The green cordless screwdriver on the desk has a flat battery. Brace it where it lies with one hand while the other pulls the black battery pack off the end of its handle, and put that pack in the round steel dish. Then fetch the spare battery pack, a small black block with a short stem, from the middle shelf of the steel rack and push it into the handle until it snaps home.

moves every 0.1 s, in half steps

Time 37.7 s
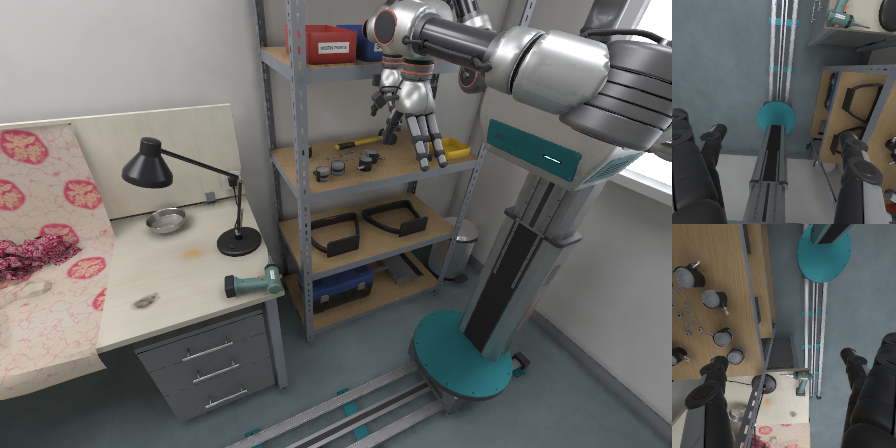C537 R542578496500600500542500409126t500424645i523603629m500574647r477603629e582471551 L540569412500600500458500591126t500576645i523398630m500426647r477400631e585522343

B508500522
B512500533
B516499542
B520498551
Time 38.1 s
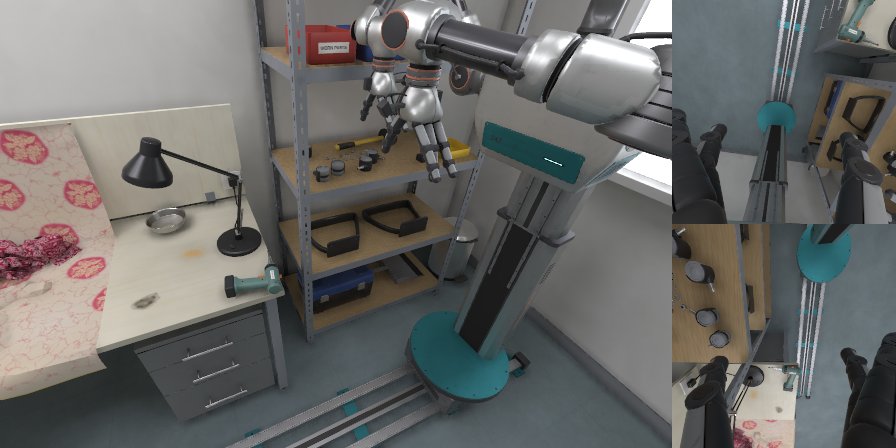C537 R532578481500600500551500414126t500424645i523603629m500574647r477603629e568471542 L540569397500600500448500586126t500576645i523398629m500426647r477400631e591522335

B524498559
B526497566
B528495571
B529493575
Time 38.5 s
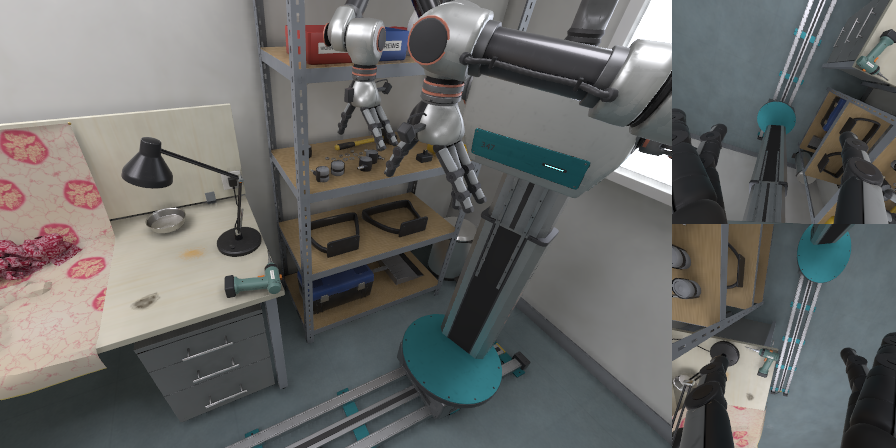C537 R517578451500600500568500427126t500424645i523603629m500574647r477603629e541471519 L542569370500600500432500573126t500576645i523398629m500426647r477400631e605522321

B529490577
B529489578
B529488577
B527486574
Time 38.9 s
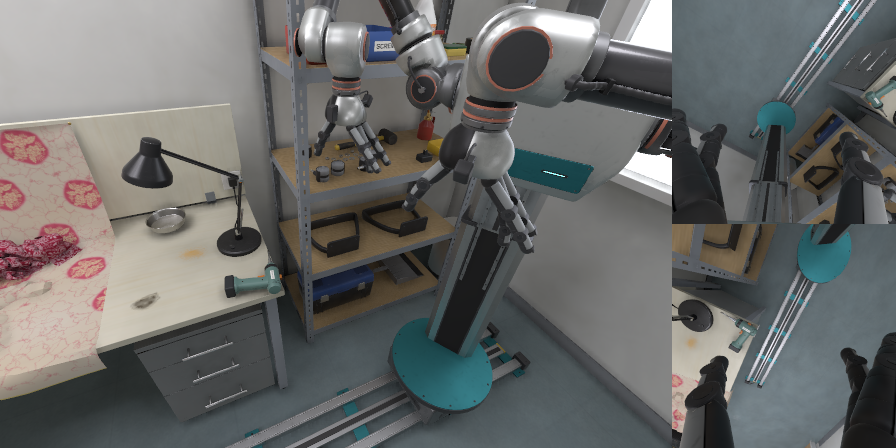C537 R506578417500600500583500445126t500424645i523603629m500574647r477603629e514470488 L549569344500600500416500555126t500576645i523398629m500426647r477400631e622522311

B524486570
B521486565
B518486558
B514488550
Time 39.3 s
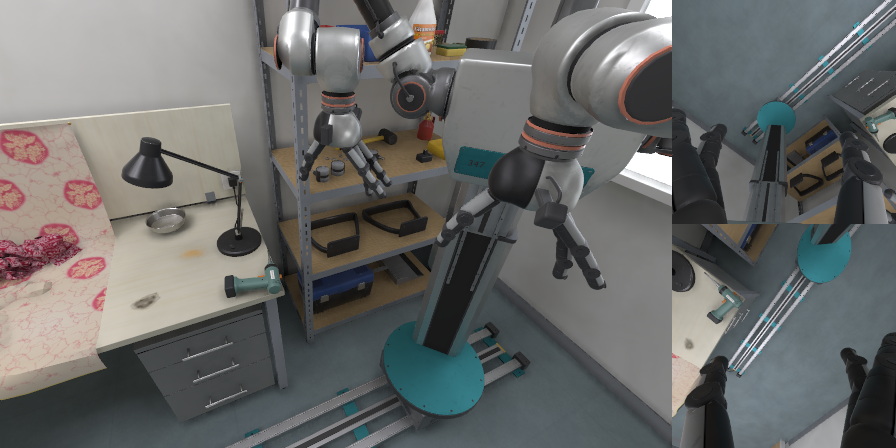C537 R502578390500600500592500462126t500424645i523603629m500574647r477603629e496470459 L559569327500600501407500538126t500576645i523398629m500426647r477400631e638522308

B511490541
B508492531
B506494521
B503497510
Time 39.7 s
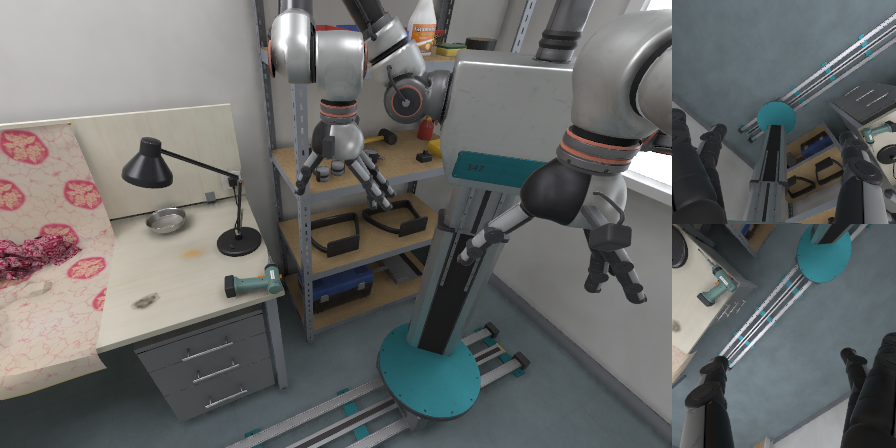C537 R503578378500600500595500470126t500424645i523603629m500574647r477603629e489470445 L564569320500600501405500530126t500576645i523398629m500426647r477400631e646522308

hold
hold
hold
hold
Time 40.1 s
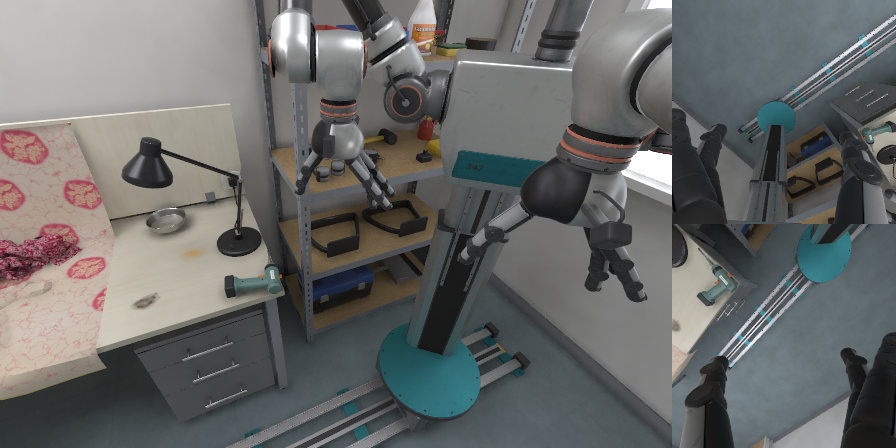C537 R503578379500600500595500470126t500424645i523603629m500574647r477603629e489471445 L564569321500600500405500530126t500576645i523398629m500426647r477400631e646522308

hold
hold
hold
hold
